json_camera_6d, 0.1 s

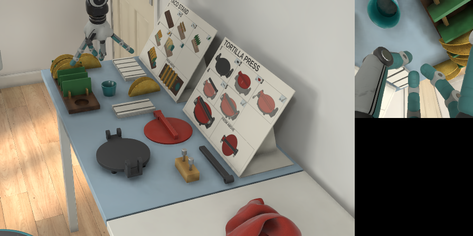R -289 -236 1898, -6 73 68, -40 -64 65, 20, tips 0 -17 147, 111 -36 131, 11 15 147, -11 14 147, -113 -36 129. Base. Camera 921, 3 -86 -51
{"arm": {"position": [-0.289, -0.236, 1.898], "rotation": [-0.913, 0.235, -0.334, -0.403, -0.643, 0.651], "gripper": 0.020, "thumb": [0.000, -0.017, 0.147], "index": [0.111, -0.036, 0.131], "middle": [0.011, 0.015, 0.147], "ring": [-0.011, 0.014, 0.147], "little": [-0.113, -0.036, 0.129]}, "base": [0.000, 0.000, 0.000]}

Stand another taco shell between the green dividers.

{"arm": {"position": [-0.228, -0.229, 1.889], "rotation": [-0.908, 0.261, -0.327, -0.417, -0.633, 0.652], "gripper": 0.020, "thumb": [0.000, -0.018, 0.147], "index": [0.113, -0.037, 0.128], "middle": [0.011, 0.015, 0.147], "ring": [-0.011, 0.015, 0.147], "little": [-0.113, -0.036, 0.129]}, "base": [0.000, 0.000, 0.000]}
